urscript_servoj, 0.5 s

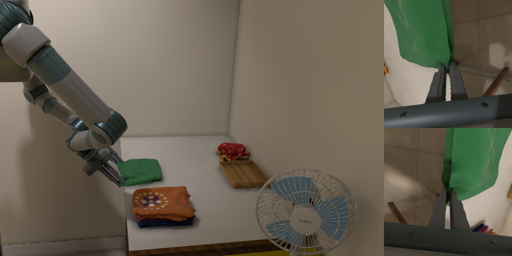R joints 44 14 -119 99 -1 -91 36, 445 -52 793, 66 -11 -74, 73 -12 67, 9. L joints 5 34 -59 104 -16 -54 -25, 481 162 792, 66 -11 -74, -73 12 -67, 9. Torso joints 938. Base. Camera 171 -1498 1539, 36 88 -32, 93 -36 5
servoj([0.7719, 0.2413, -2.0817, 1.7211, -0.0262, -1.5857, 0.6212]) # right
rq_move(237) # right
servoj([0.0949, 0.5892, -1.0219, 1.8154, -0.2878, -0.9340, -0.4395]) # left
rq_move(238) # left
set_torso([0.938])
set_base([0.000, 0.000, 0.0000])

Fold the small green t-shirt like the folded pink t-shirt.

servoj([0.7729, 0.2417, -2.0809, 1.7210, -0.0237, -1.5846, 0.6195]) # right
rq_move(243) # right
servoj([0.0945, 0.5899, -1.0220, 1.8148, -0.2867, -0.9326, -0.4391]) # left
rq_move(248) # left
set_base([0.000, 0.000, 0.0004])
